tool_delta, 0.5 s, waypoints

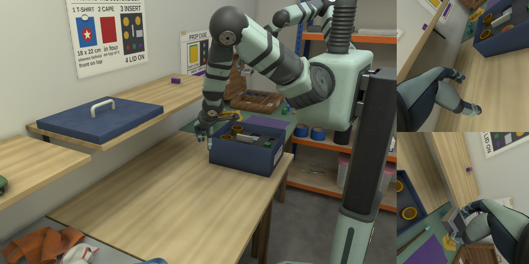R 222 288 1417, 11 95 29, -95 1 33, 39, tips 13 13 104, 20 65 105, 6 65 105, -9 36 47. L 23 472 1019, 0 100 0, 35 0 -94, 66, tips 13 1 105, 20 -78 105, 5 -79 105, -8 -34 55. Base. Camera 693, 0 39 92, 100 0 0

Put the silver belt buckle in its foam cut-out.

R501500499500500500485t501514498i499492499m500493498r500500501 L499501500500500500501t500500500i500500500m500500500r500500500 B499499492
